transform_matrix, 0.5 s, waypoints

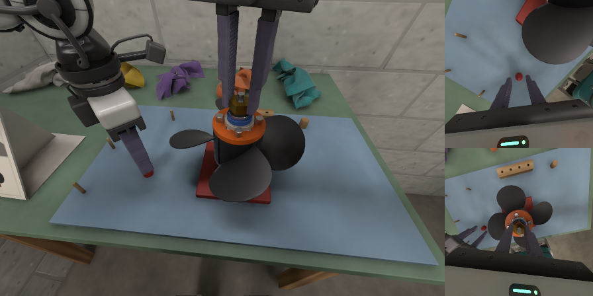R 385 -27 199, 0 0 -100, -45 -89 0, 30. L 380 168 62, 0 0 -100, -78 -63 0, 39. Base. Head 0 48. Camera 148 0 355, 67 0 -74, 0 -100 0
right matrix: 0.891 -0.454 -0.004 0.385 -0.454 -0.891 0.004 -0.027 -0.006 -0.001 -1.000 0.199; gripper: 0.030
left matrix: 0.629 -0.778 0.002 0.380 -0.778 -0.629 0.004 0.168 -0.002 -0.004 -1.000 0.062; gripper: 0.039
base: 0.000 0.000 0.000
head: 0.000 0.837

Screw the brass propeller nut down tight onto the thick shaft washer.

right matrix: -0.004 -1.000 -0.001 0.386 -1.000 0.004 -0.002 -0.028 0.002 0.001 -1.000 0.199; gripper: 0.000
left matrix: 0.629 -0.778 0.002 0.381 -0.778 -0.629 0.004 0.168 -0.002 -0.004 -1.000 0.061
head: -0.001 0.836
